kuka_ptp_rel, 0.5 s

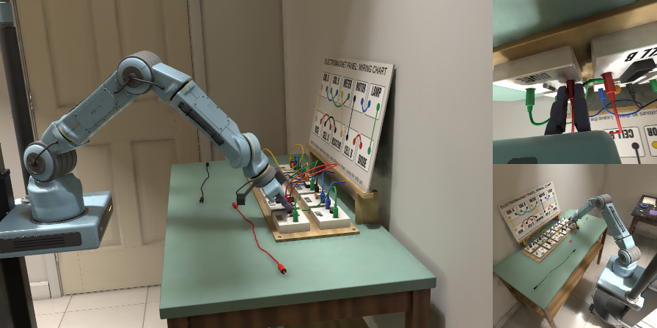R joints 28 49 9 88 27 13 -53, 708 -221 855, 58 -2 -82, 4 100 1, 11. Torso joints 473. Base. Camera 468 -1476 1304, 11 96 -25, 99 -12 -6

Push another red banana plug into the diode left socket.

PTP_REL {A1 0.43, A2 -0.52, A3 0.44, A4 0.57, A5 0.03, A6 0.19, A7 -0.12}
GRIP(25.5)
